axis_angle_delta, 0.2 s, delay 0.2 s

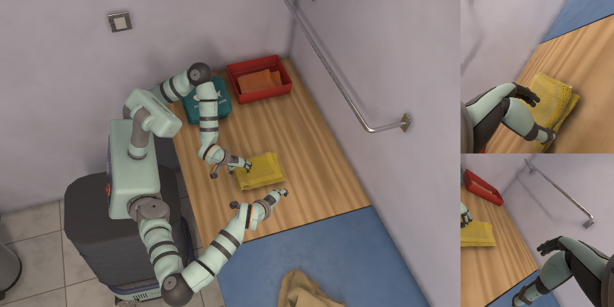R 533 -275 1035, 27 17 -95, 79 52 32, 81, tips 13 -9 103, 18 88 104, 3 89 106. L 478 -8 849, 12 10 -99, -99 11 -11, 56, tips 13 -5 105, 18 -74 105, 3 -74 105. Base. Camera 249 -884 2265, 12 56 -82, 98 -22 0

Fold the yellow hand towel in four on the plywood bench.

right position: 0.1 -0.8 0.8; rotation: 0.28 -0.26 -0.92 4.4; thumb: 0.0 0.0 0.1; index: 0.0 0.0 0.0; middle: 0.0 0.0 0.0
left position: -0.1 0.0 -0.7; rotation: -0.37 0.13 0.92 1.0; thumb: 0.0 0.1 0.0; index: 0.0 0.0 0.0; middle: 0.0 0.0 0.0
base: 0.0 0.0 0.0
